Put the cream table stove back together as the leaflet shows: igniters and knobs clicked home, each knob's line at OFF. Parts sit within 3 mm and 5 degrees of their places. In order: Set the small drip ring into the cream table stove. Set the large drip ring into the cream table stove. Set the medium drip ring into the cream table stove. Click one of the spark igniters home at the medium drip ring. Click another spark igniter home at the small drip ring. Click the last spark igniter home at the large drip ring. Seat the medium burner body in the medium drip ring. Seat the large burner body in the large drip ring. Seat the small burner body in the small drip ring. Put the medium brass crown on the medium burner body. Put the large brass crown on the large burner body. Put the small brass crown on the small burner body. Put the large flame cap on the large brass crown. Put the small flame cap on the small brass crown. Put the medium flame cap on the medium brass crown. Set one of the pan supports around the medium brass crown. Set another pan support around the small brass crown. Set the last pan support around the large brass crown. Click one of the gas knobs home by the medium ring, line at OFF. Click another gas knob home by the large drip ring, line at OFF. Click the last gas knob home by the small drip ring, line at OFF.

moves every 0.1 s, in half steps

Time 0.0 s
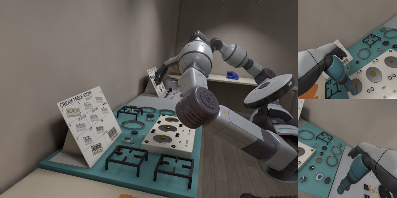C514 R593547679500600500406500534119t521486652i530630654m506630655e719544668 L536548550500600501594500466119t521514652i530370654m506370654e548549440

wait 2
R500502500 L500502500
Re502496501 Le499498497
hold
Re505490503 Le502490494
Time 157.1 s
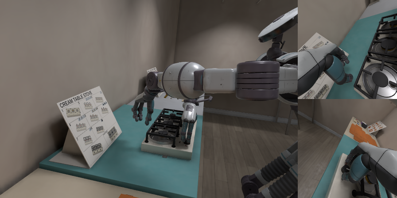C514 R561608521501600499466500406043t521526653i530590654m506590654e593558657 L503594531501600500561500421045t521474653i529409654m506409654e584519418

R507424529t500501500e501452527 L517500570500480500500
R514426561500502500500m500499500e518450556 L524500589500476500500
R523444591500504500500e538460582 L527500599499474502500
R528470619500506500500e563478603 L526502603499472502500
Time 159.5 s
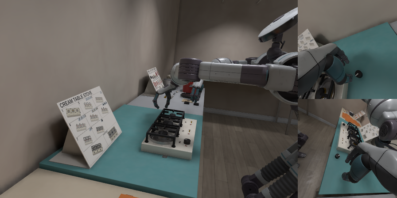C514 R600594671500600500446500416041t521527653i530589655m506589654e716525723 L535608649502600500597498524045t522474653i529409654m506409654e556528539

R528502609503504499500 L509576533501490503500e522596539
R519500578503504499500 L503556514e515582513
R512500550 L499534502e509554501
R504500522 L499518497
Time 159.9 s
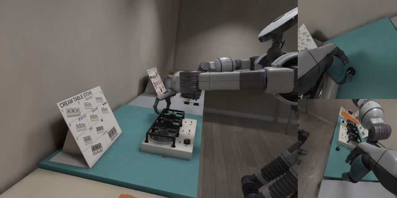C514 R604594686500600500444500417041t521527653i530589655m506589654e724522721 L536618652501600500596499527045t522474653i529409654m506409654e559543545

hold
hold
hold
hold
L499506502e502512501
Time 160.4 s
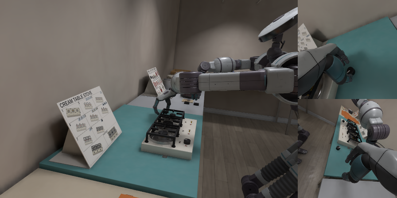C514 R604594686500600501444501417041t521527653i530589655m506589654e724522721 L536619652501600500596499527045t522474653i529409654m506409654e559544544

L501514503e505526503
L501526503e509542501
L499530502t500498500i500501500m500501500e509536501
L500526500t500495500i500504500m500505500
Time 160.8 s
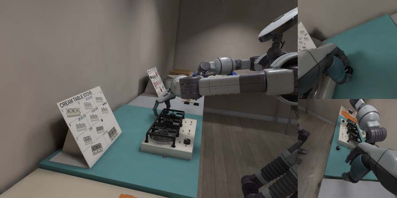C514 R604594686500600501444501417041t521527653i530589655m506589654e724523721 L536624652501600500596499527044t522474653i529410654m506410654e561551545

L502516501t500492500i500507500m500508500
L500506500t500490500i500510500m500510500
L500502500t500490500i500511500m500510500
Lt500498500i500501500m500501500
